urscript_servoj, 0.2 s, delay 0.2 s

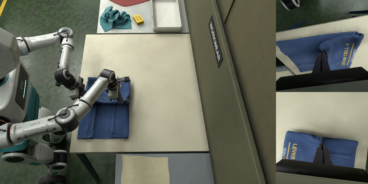R joints 92 -4 -101 52 -92 77 66, 593 26 78, 19 -3 -98, -15 -99 0, 5. L joints 74 29 -85 126 53 -94 84, 416 59 77, 40 -7 -91, 15 99 0, 2. Torso joints 340. Base. Camera 600 -672 1310, 7 52 -85, 99 -13 0
servoj([1.5980, -0.0688, -1.7621, 0.9103, -1.6082, 1.3519, 1.1492]) # right
rq_move(246) # right
servoj([1.2846, 0.5125, -1.4767, 2.1922, 0.9237, -1.6343, 1.4670]) # left
rq_move(251) # left
set_torso([0.340])
set_base([0.000, 0.000, 0.0000])

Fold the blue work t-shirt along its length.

servoj([1.5908, -0.1264, -1.7568, 0.8494, -1.6050, 1.3534, 1.1149]) # right
rq_move(249) # right
servoj([1.2794, 0.5457, -1.4735, 2.2213, 0.9199, -1.6488, 1.4887]) # left
rq_move(250) # left
set_base([0.001, 0.000, -0.0241])
